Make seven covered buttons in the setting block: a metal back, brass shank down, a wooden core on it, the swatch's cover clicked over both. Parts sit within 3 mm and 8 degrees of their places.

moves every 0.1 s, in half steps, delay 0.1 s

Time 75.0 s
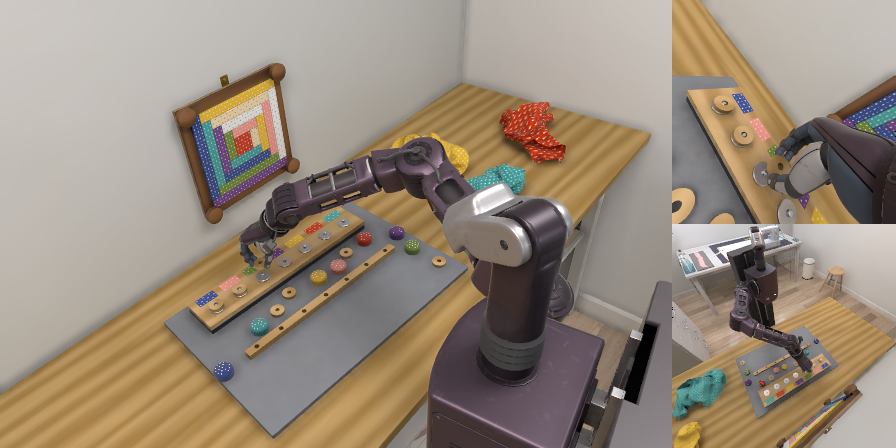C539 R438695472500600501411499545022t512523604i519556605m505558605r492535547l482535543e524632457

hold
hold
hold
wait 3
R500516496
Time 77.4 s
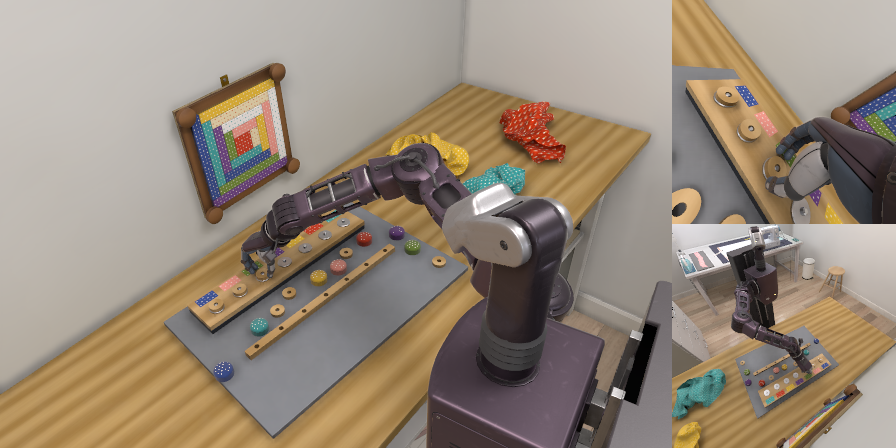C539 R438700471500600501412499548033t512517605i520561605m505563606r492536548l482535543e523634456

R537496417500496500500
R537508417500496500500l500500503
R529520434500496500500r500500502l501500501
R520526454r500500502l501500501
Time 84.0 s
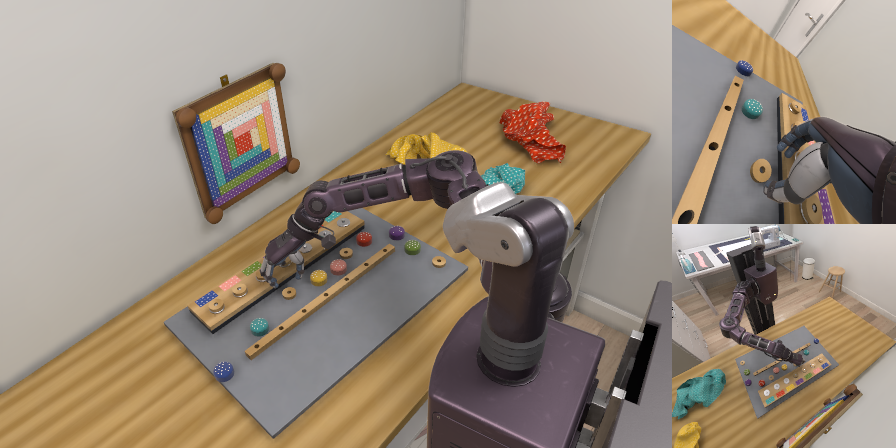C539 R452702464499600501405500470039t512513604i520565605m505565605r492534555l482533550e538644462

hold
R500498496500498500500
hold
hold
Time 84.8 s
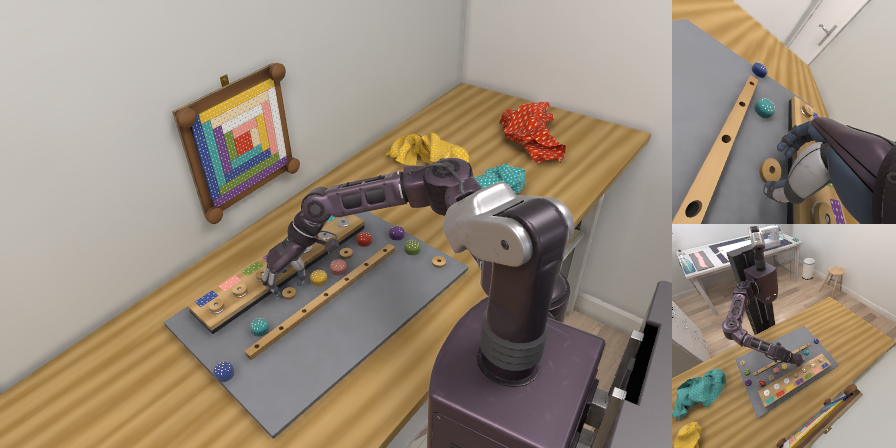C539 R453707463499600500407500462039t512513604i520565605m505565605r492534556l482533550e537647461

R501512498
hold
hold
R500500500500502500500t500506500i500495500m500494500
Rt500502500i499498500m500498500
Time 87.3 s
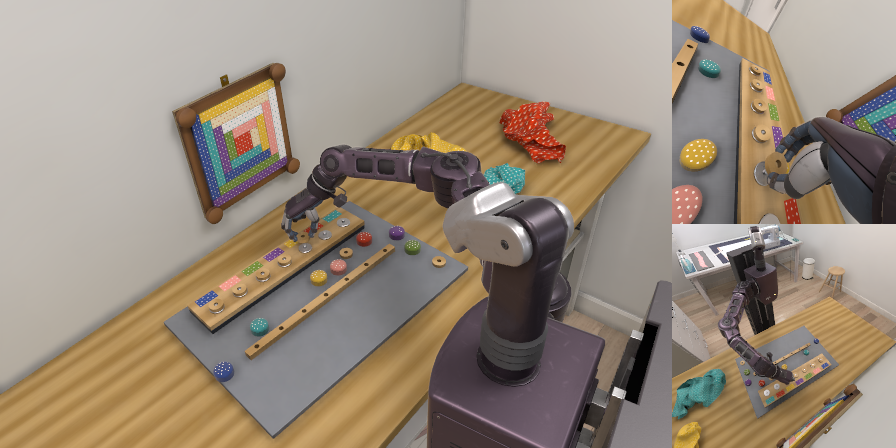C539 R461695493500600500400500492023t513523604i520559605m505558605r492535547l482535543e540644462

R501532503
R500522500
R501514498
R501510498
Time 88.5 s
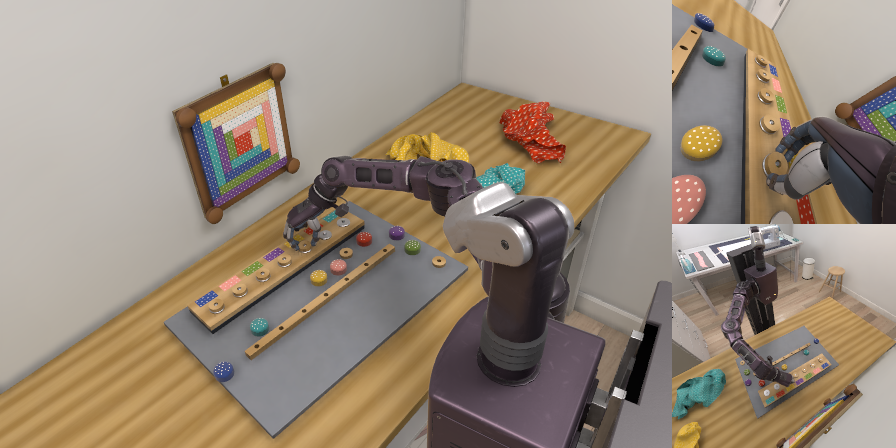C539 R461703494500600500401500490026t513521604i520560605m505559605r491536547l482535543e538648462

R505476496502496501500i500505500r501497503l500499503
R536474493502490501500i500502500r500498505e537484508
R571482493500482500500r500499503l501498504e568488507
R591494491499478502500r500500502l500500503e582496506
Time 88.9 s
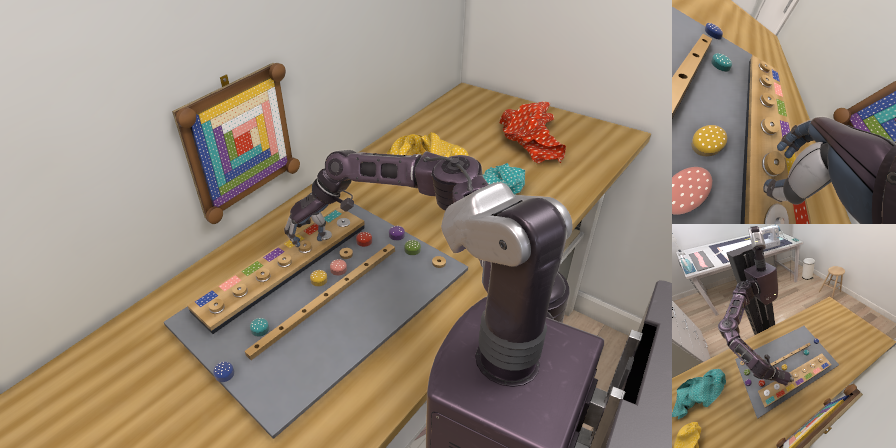C539 R465699493499600501401500484039t513514604i520566605m505565605r492533551l481534546e541646462

R591508491500478500500r500501503
R574520492500480500500l500500501
R550524494498484499500r500501503l501500501
R525518496498490499500r500500502
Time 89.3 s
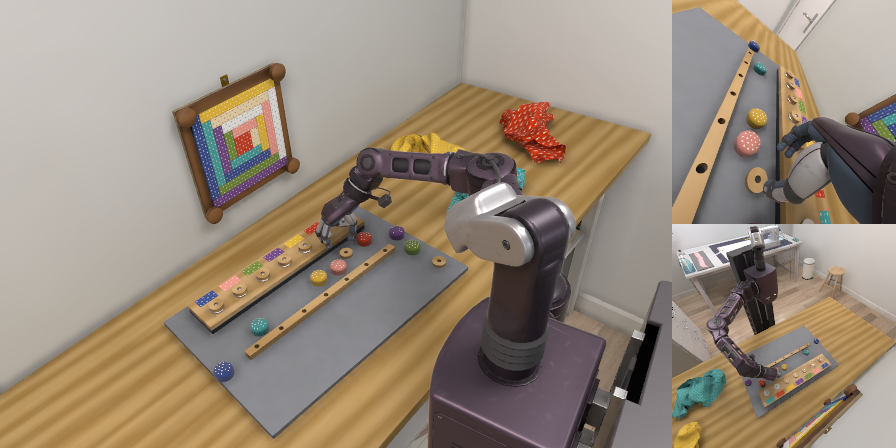C539 R482701492499600501405499470039t513514604i520565605m505565605r491534554l481534548e556646463

Rt499500500
Rl500499501
hold
hold
R501516498
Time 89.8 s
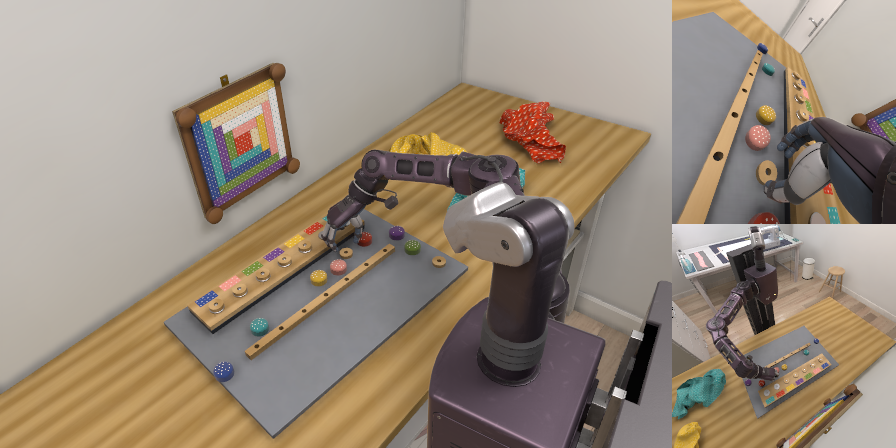C539 R484703492499600500406499467039t512514604i520565605m505565605r492534555l482533550e557648463

R501532498
R501536498
R499526497
hold
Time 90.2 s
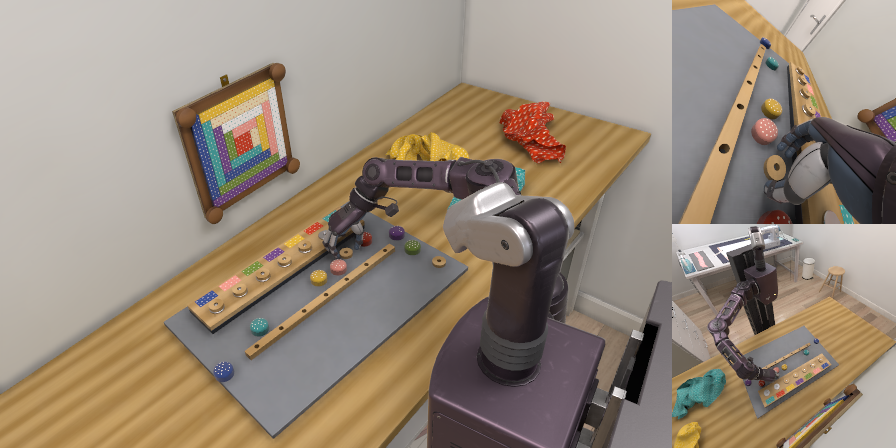C539 R484709492499600500406499467039t512514604i520565605m505565605r492534555l482533550e557650463

hold
hold
R501500498500502500500t500511500i500488500m500489500
Rt501504500i499498500m500499500
R501500498500504500500t501510499i499496499m500497499r500500498l501500499
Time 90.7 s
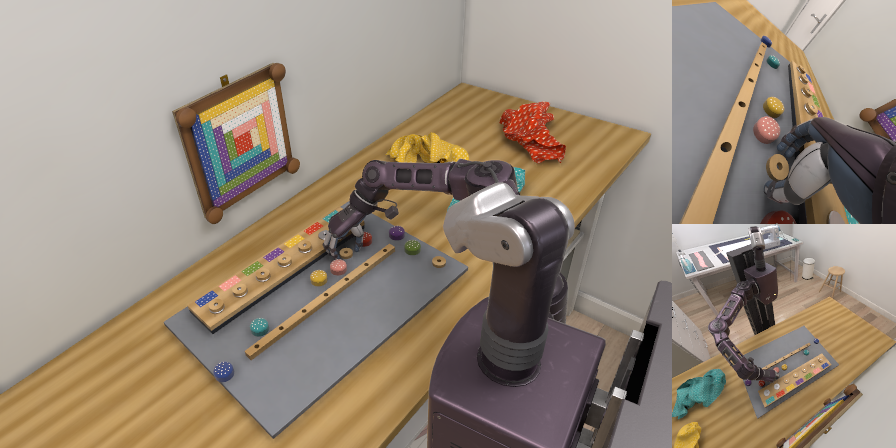C539 R484710492499600500405499468037t512514604i520563605m505563605r492534555l482533550e556650463

R499502497t501515497i499495499m500495498l501500498
R499502497500504500500r500500498
R499496497i500494499m500494499r500500498l501500498
R499478497t501511497i499494498r500500498l501500498
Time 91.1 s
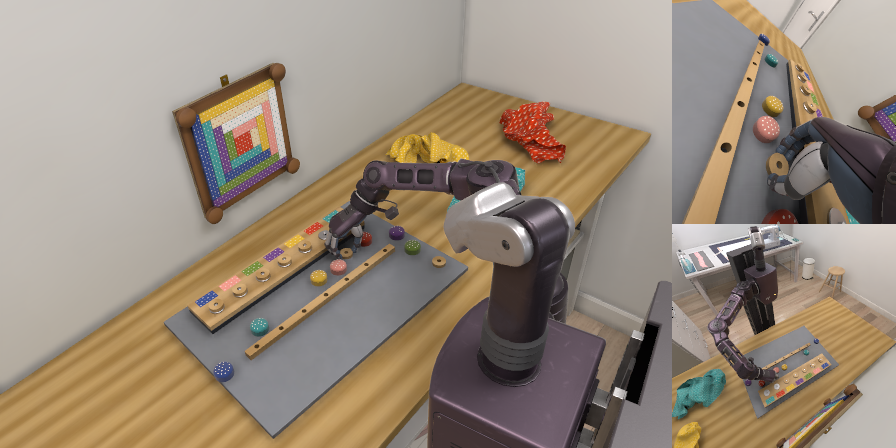C539 R485710492499600500405499470024t512522604i520558605m505558604r492534553l482533548e557650463

R498454499502502501500t501509498i499494499r500500498
R489438507502512501500t501507498i499495499m500497499r500500498l500500498
R477436519500522500500r500500498l500500498e486472504
R459448534500526500500m500497500r500500498e461476503
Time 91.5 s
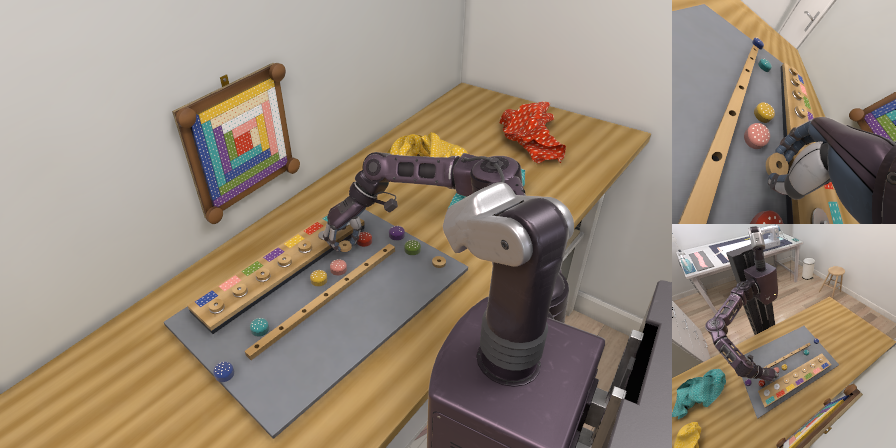C539 R484702493499600501404499473023t512523604i520558605m505558604r492534551l483533546e558648463

R449464544500526500500r500500498l500501498e439486501
R453486542500524500500e437498500
R463498532500520500500e452502495
R482504515503512499500t502510498i499494499m500496498r500501499l500501499
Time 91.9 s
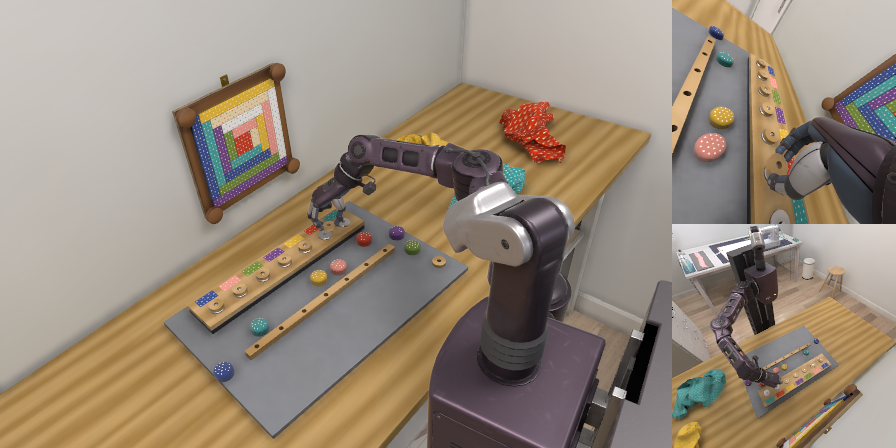C539 R475695501499600500400499491024t512522604i520558605m505558605r492534549l482534544e548644463

R494500503t502508499i499495499m500496499
Rm500497499
Rr499501499l500501500
hold
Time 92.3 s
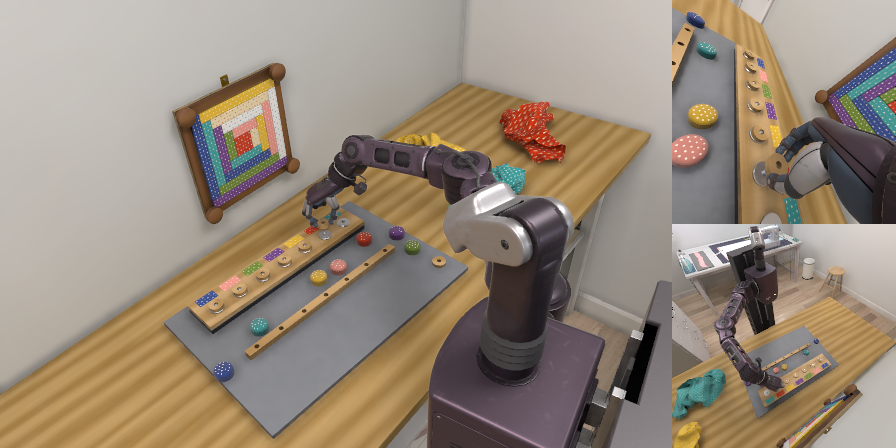C539 R472695504499600501400500497024t513522604i519558605m505558605r492535548l482534543e545644463

R501508498
R501524498
R500532500
R500526500
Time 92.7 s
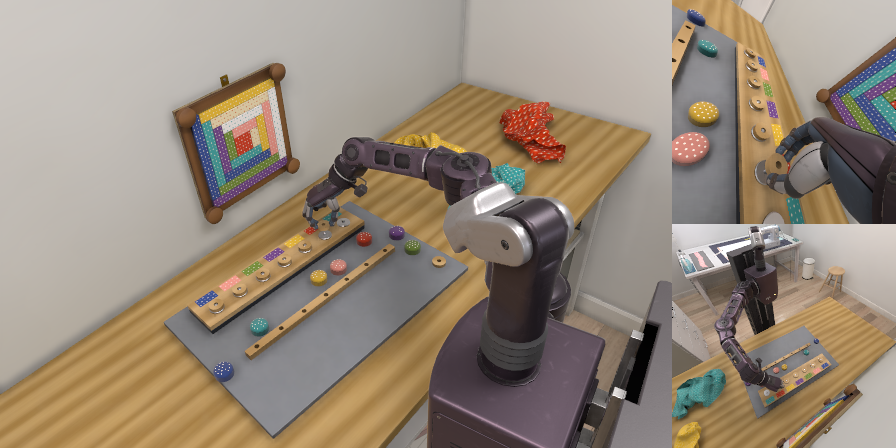C539 R472698504499600501400500496024t513522604i519558605m505558605r491535547l482535543e544646463

R501518498
R500512496500500500500
R500508496
Rt500508498r500501499
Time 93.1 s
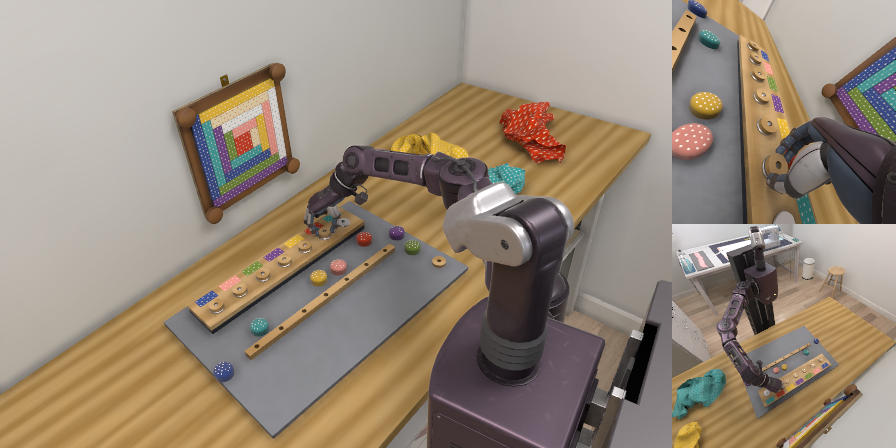C539 R472702504499600501400499496024t513522604i519558605m505558605r491535547l482535543e544648462

R501500498
hold
hold
R501500498500502500500t500506498i500497499m500498499
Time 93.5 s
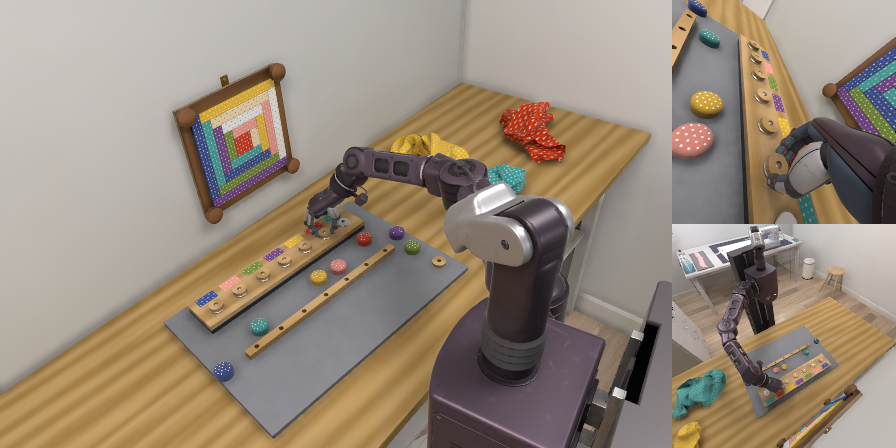C539 R472703504499600501400499496023t513522604i519558605m505558605r491536547l482535543e544648462

Rt500502500i500499500m500499500
R501500498500504500500t500499500i500501500m500501500
R499496497t500497500i500503500m500503500
R499486497500504500500t500495500i500505500m500505500
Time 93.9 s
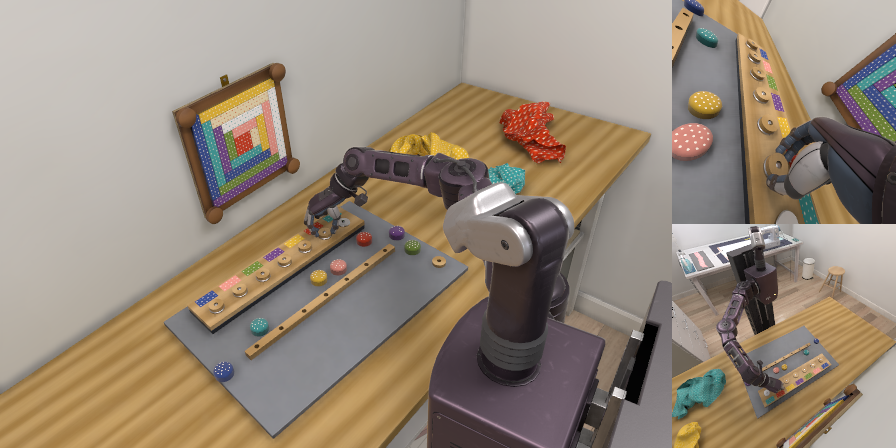C539 R472703504499600501400499499026t513521604i520559605m505558605r491536547l482535543e544648462

R506474494500504500500t500492500i500507500m500507500r500499504l500498502
R537470484500506500500t500494500i500504500m500504500r500499503l500499502
R570474471500508500500r500498506l500498504
R594480462500508500500t500499500r500500503
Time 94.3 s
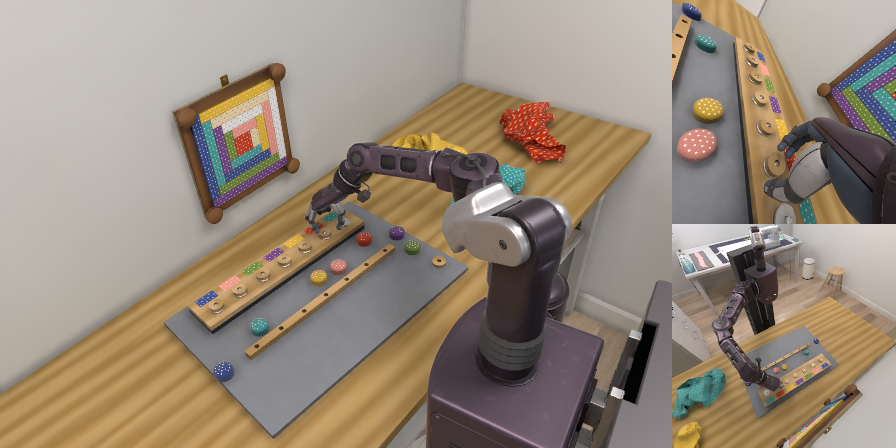C539 R477699502500600501400500502039t512514604i520565605m505565605r491535550l481534545e549646463

R598486460500508500500r500501503
R598492460500508500500r500500502l501500501
R598496460500508500500r500500502l501500501
R597500461498508499500l501500501
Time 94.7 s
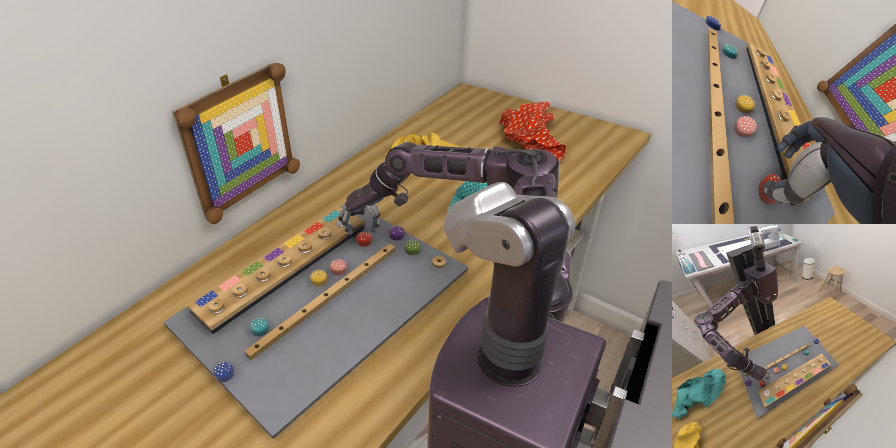C539 R497696495499600501400499508039t512513604i520565605m505565605r491535554l482533548e573644460

R597502461498508499500r500500501l500500501
R598506462498508499500r500499501l500500501
R597510461498508499500l500500502
R594516462498508499500
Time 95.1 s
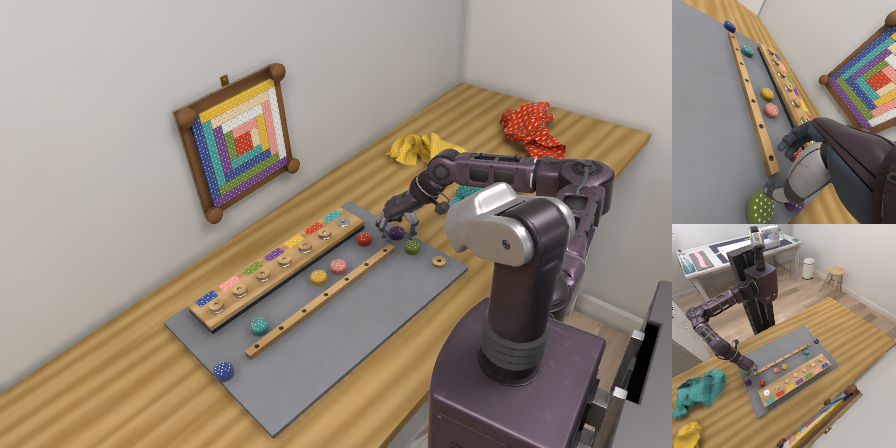C539 R517697487499600501401499514039t512513604i520565605m505565605r491534555l482533549e594646451

R590520465500508500500e573524434
R575524470500508500500e560530440
R553524477498506499500
R526516487498504499500
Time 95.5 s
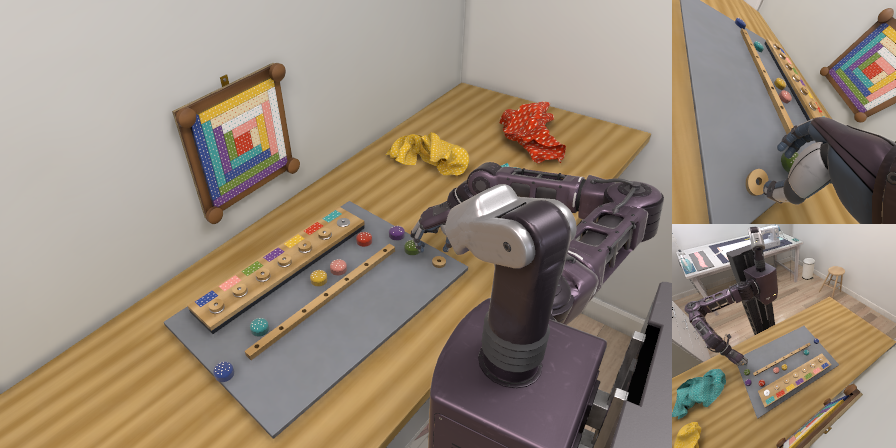C539 R534701480499600501402499520039t512513604i520565605m505565605r491534555l482533550e609650438

hold
hold
hold
hold
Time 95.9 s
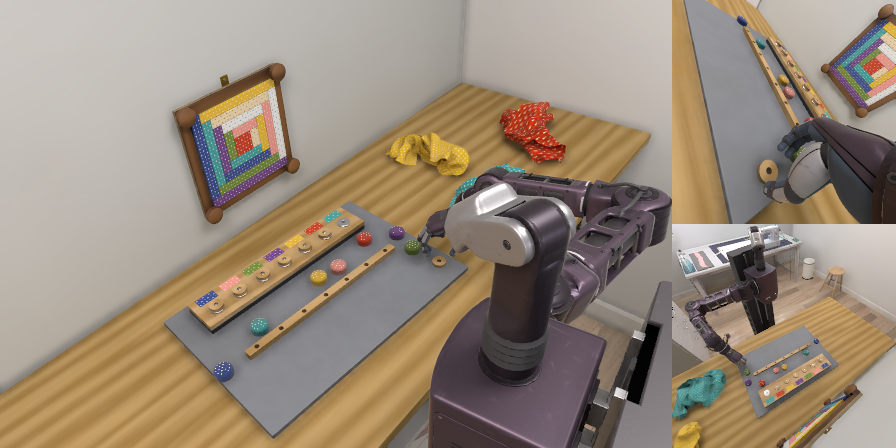C539 R537703479499600501402499521039t512513604i520565605m505565605r491534555l482533550e611650435

hold
R497500501
hold
R497500501
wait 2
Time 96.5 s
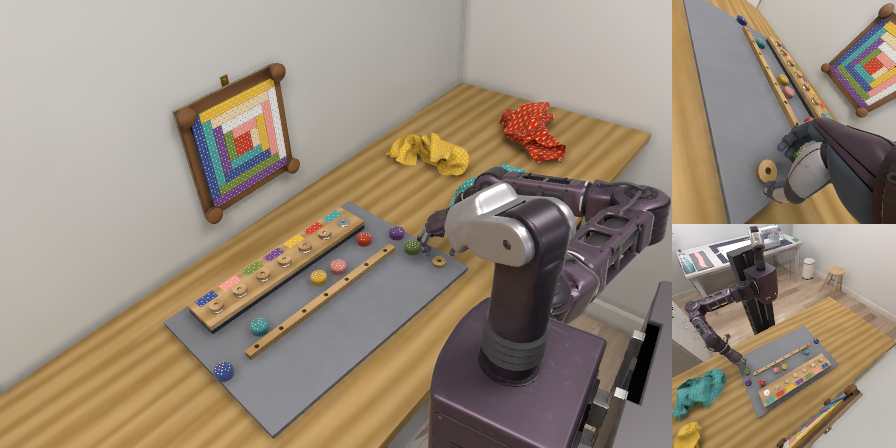C539 R536703480499600501402499521039t512513604i520565605m505565605r491534555l482533550e611650436

hold
R498518499
R498534499
R498536499
R499526497
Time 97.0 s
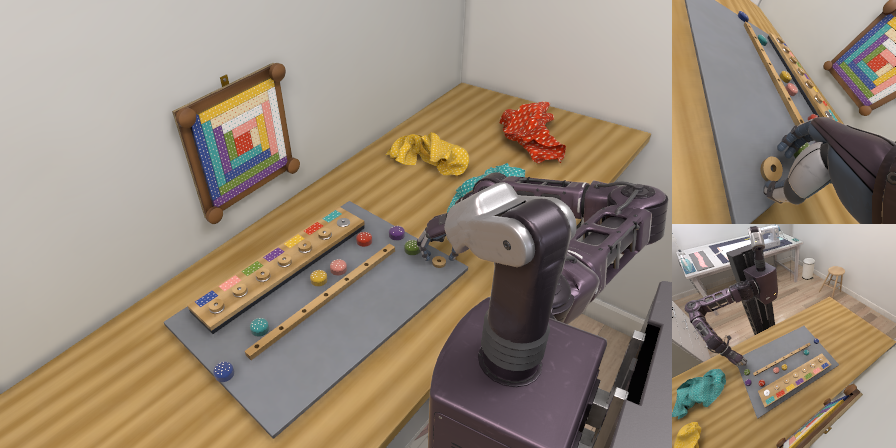C539 R536707480499600501402499521039t512513604i520565605m505565605r491534555l482533550e610650436

hold
hold
R498502499
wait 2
R497502498500502500500t500512500i500488500m501489500
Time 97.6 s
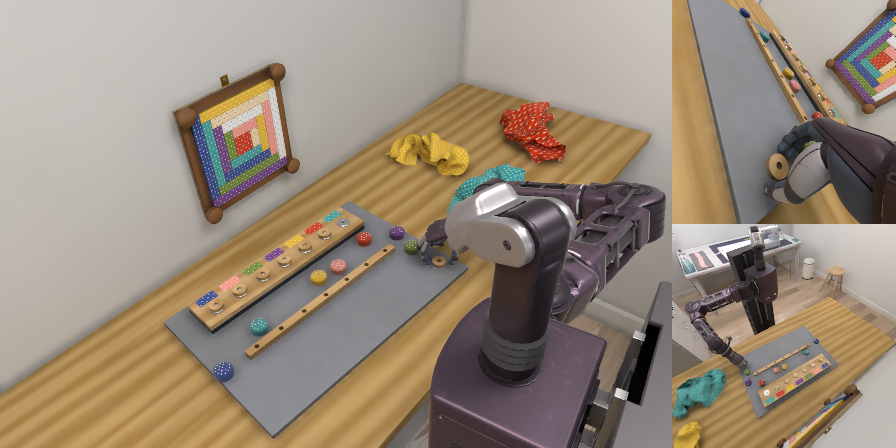C539 R536710480499600501402499521039t512513604i520565605m505565605r491534555l482533550e610650437

Rt501504500i500498500m500499500
R497502498500504500500t501510499i500496500m500497500r500500498l500500498
Rt502517496i499495498m500495498l501500498
R497502498500504500500r500500497
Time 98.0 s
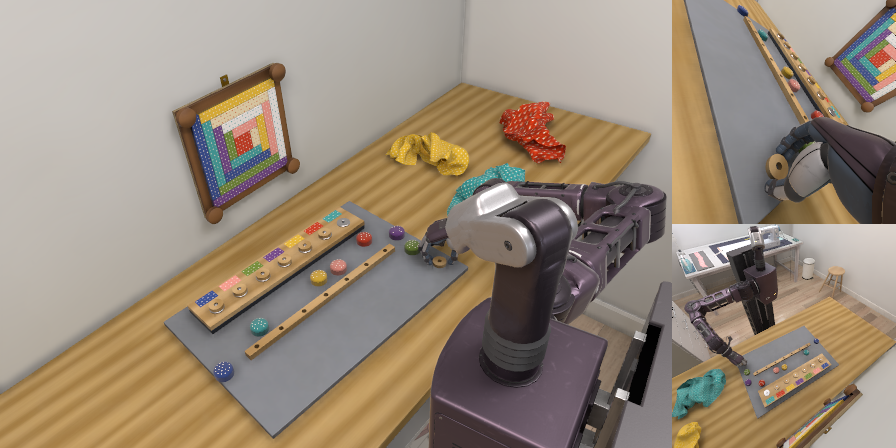C539 R537710480500600501403500523032t512516605i520560605m505561605r491534554l482533549e610650437

R497498498l501501498
R498478499i500495499r500500498l501500498
R494454503t501508498i500496499r500500498
R468442519500502500500t500506499m500497499r500500498l500500498
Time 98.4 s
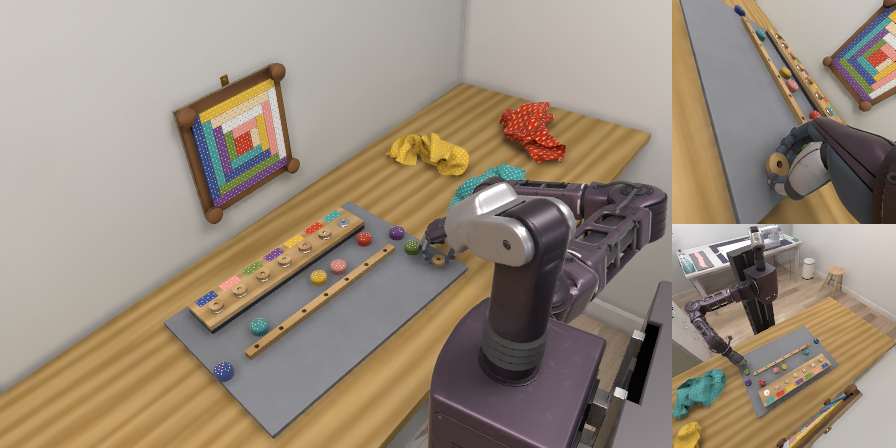C539 R536707480500600500403500525024t513522603i520558605m505558604r492534552l483533547e610649436

R437444537500504500500r500500498l500500498
R413454554i499497500r500500498
R406466558500502500500t501507499r500501498l500500498
R402476561502504501500
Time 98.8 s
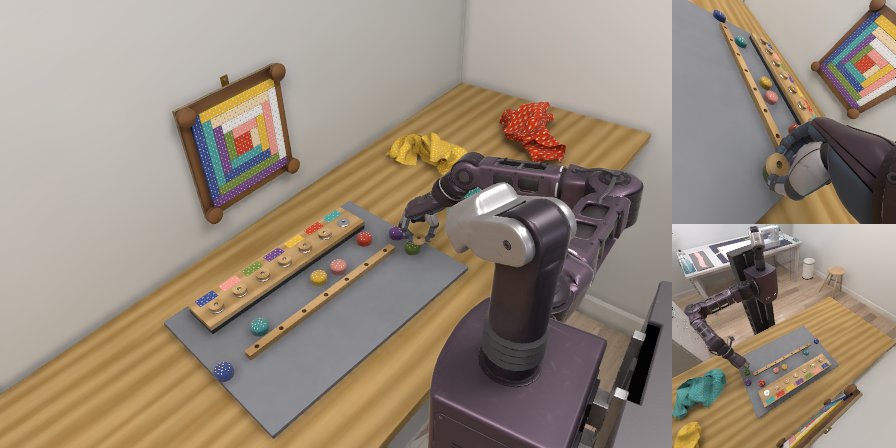C539 R523697488500600500404500526024t512522604i520558605m505558604r492534550l482533545e603647444

R402484561t501509498i500495499m500496499r500501498l500501499
R402490561502504501500t501511498i500494499m500495499
R402494561t500511497r500501499
R402500561501504498500t500512497i499493499m499494499l500501499
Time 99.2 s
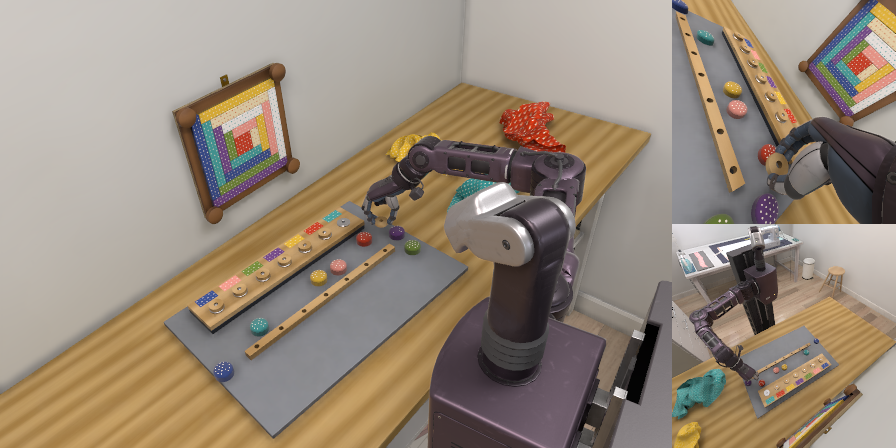C539 R503694501499600500404499529024t513522604i520558605m506558605r492535548l482534543e583645456

R406504559m499493498
R420508550503504499500t501512497r500501499
R441510537
R470506520
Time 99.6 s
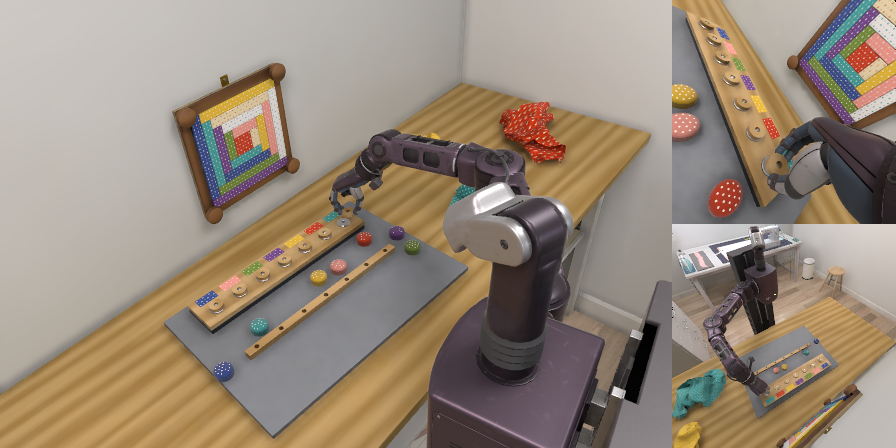C539 R486695512500600500405500531023t512522604i520558605m505558605r492536547l482535543e559645463

R490502506
Rt501510498m500495499
R501498498502500501500t501508499i499495499m500496499
Rt501508498e503484499
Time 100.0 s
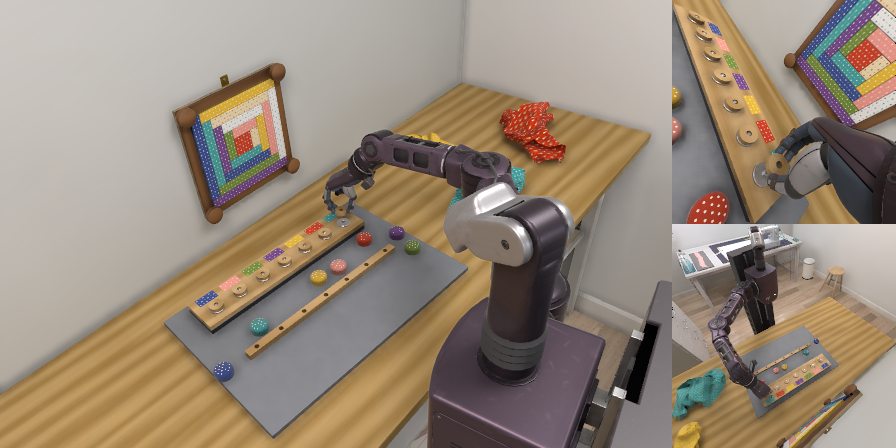C539 R483695514500600501405500531023t512522604i520558605m505557605r492536547l482535542e553646463

hold
R502498497
R502506497
R504522498
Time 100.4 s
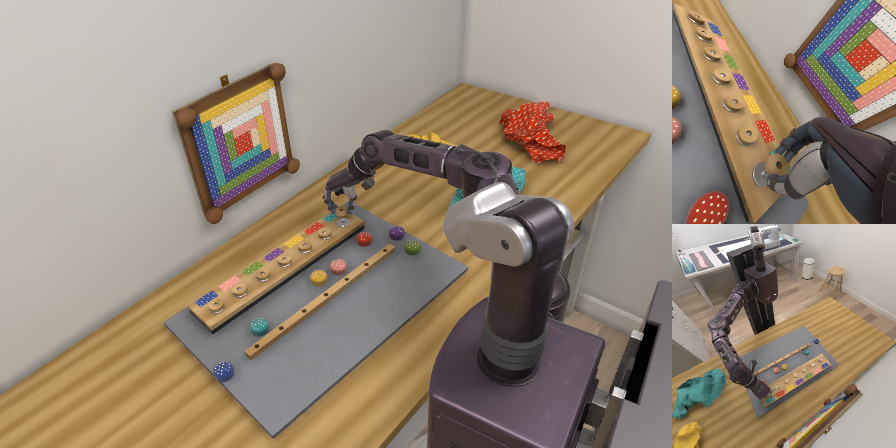C539 R483695514500600501405499531024t513522604i519558605m505557605r492536547l482535542e554646463

R503532499
R501526498
R499516497
R499512497
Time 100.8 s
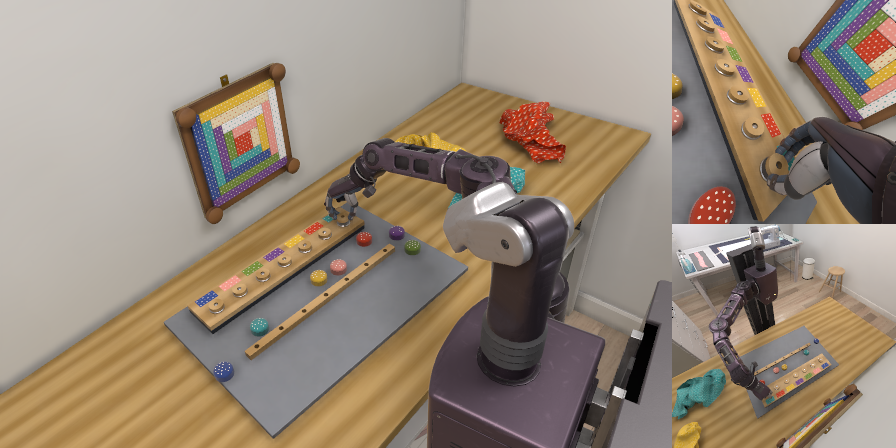C539 R483701515500600501405499531024t513522604i519558605m505557605r492536547l482535542e553648463

R499508497
R501504498
hold
Rt499509498i500495499
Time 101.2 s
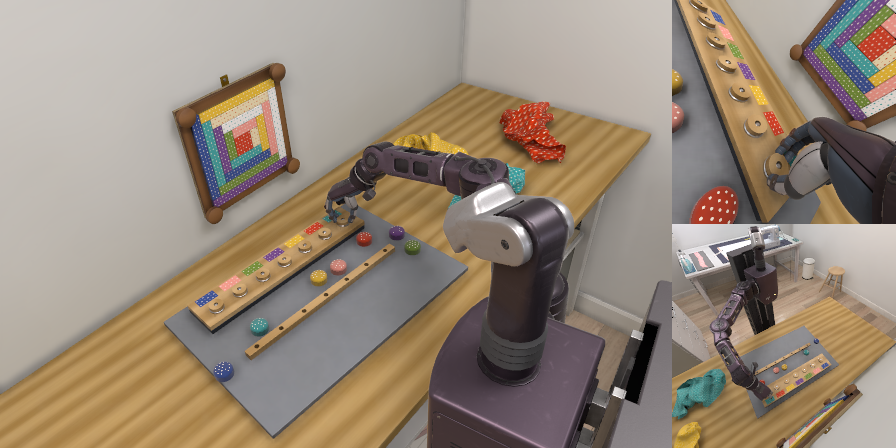C539 R483703515500600501405499531024t513522604i519558605m505557605r492536547l482535542e553649463

hold
hold
hold
R500498496
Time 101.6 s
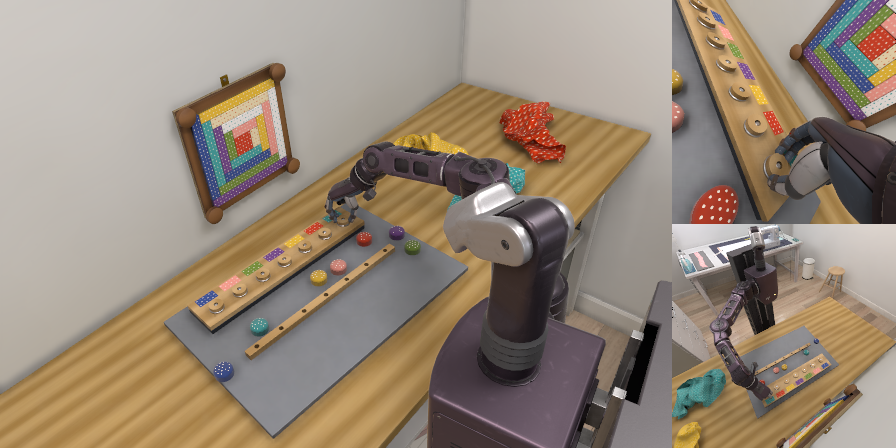C539 R483703515500600501405499531023t511522604i520558605m505557605r492536547l482535542e553649463

R503498495
hold
hold
hold
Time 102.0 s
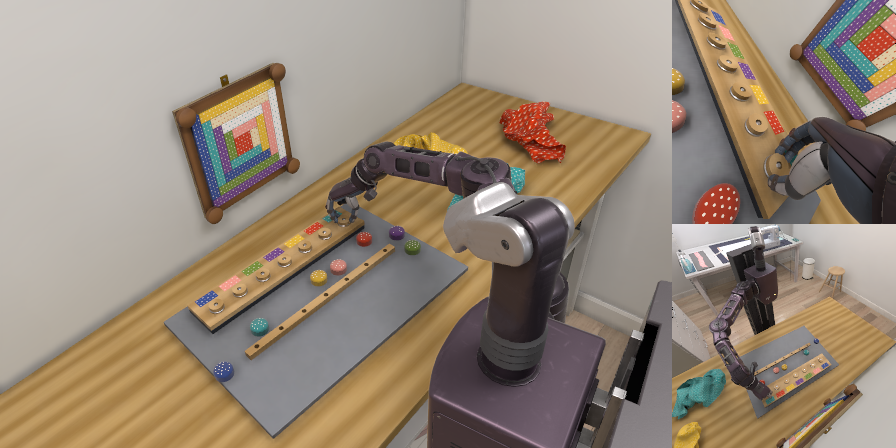C539 R484703514500600501405499531023t511522604i520557605m505557605r492536547l482535542e554649463

Rt502509499m501496499
hold
Rt501504499i500498499m500498499
R499500497500502500500t499500499i500501500m499500500
R499500497500504500500t499498499i500503500m499502500
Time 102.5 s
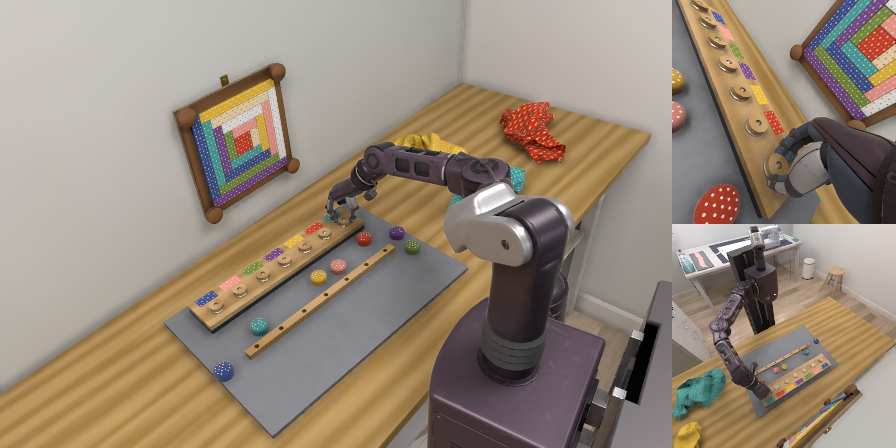C539 R484703514500600501405499531024t512521605i520558605m506558605r492536547l482535542e554649463

R499498497500504500500t499496500i500505500m500505500
R499490497500504500500t500489500i500511500m500512500r500499502l500499502
R501478498t501490500m500510500r500499503
R521472491500502500500t501493500i500506500m500506500r500497504l501498505
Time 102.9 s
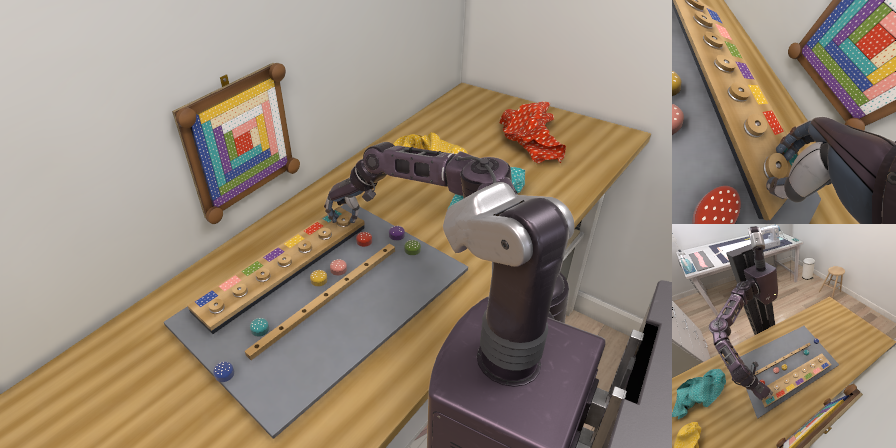C539 R484702514500600501406499533034t511517604i520563605m505563605r492536547l482535543e554648463

R554474483500502500500r500499505l500500503
R580482477l500500502
R591490474r500499503l500500501
R591502474500502500500r500500503l501499503
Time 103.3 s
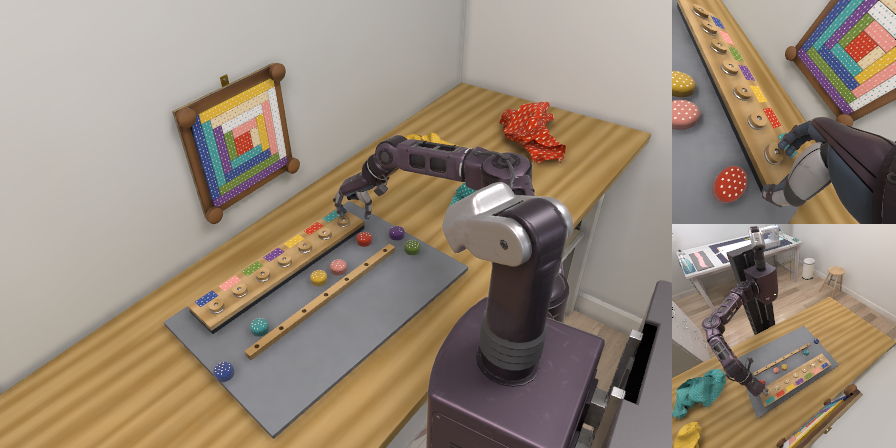C539 R493698512500600501406499535047t512510604i520569605m505569605r492534553l482534547e565646462

R590512473
R576520477
R558526483l500500501
R534520490
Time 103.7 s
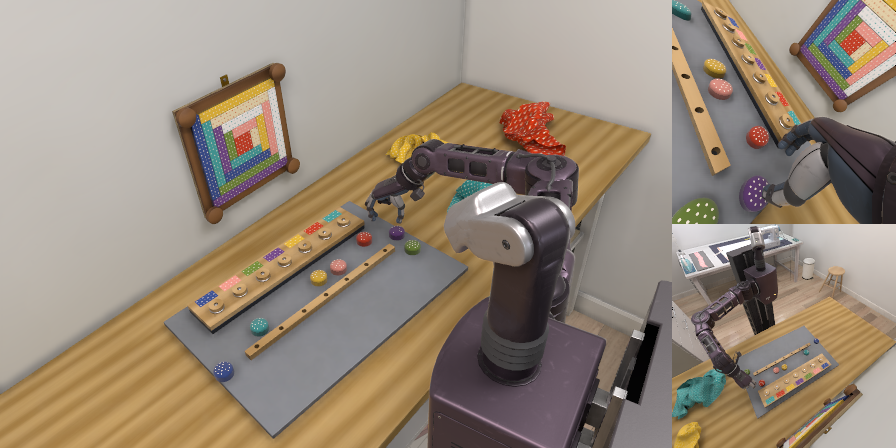C539 R511700507499600501407499536047t512509604i520569605m505569605r492534555l482533550e583646457

hold
hold
hold
hold
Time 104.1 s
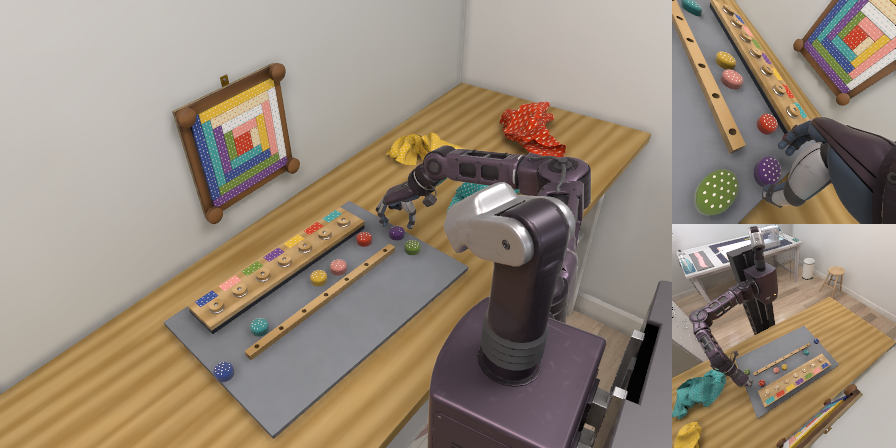C539 R515702506500600501407499536047t512509604i520569605m505569605r492534555l482533550e586646455

hold
hold
R498498499
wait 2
R498502499
R498516499
R498530499
R499532497
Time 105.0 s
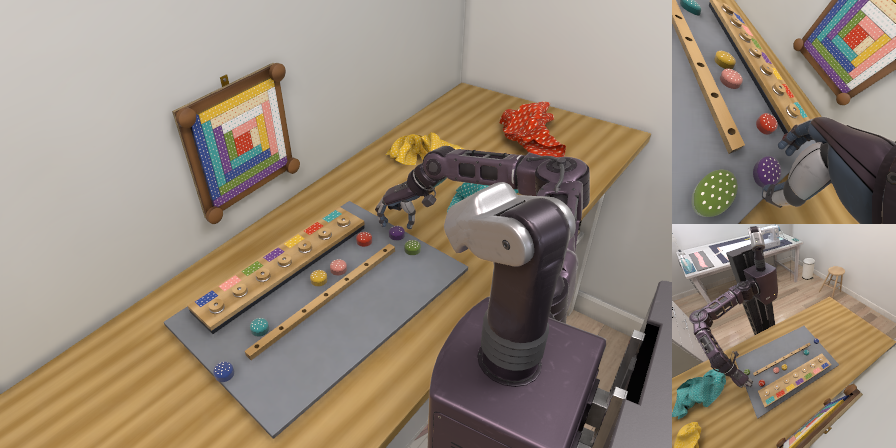C539 R515704506500600501407499536047t512509604i520569605m505569605r492534555l482533550e585647455

R499524497
R499512497
hold
hold
